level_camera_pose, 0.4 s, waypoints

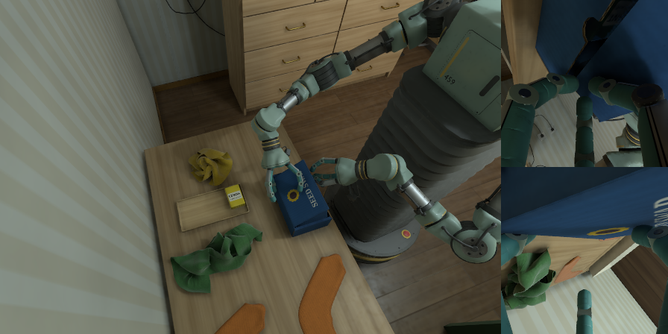R 98 826 417, 24 64 -73, 38 -75 -54, 102, tips 0 -59 147, 48 32 147, -52 30 147. L 217 829 484, -77 59 25, -39 -13 -91, 14, tips 0 14 145, 14 -8 146, -14 -8 147. Base. Camera 935, -1 85 53, 100 1 0
R524706354524564427538425446102t500500500i500500500m500500500 L554707371423559525461487409014t500500500i500500500m500500500 B500500500

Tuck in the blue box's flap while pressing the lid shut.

R527708356524564427557430457105i506497500 L555710371423559525467496406019t500507503m500500499
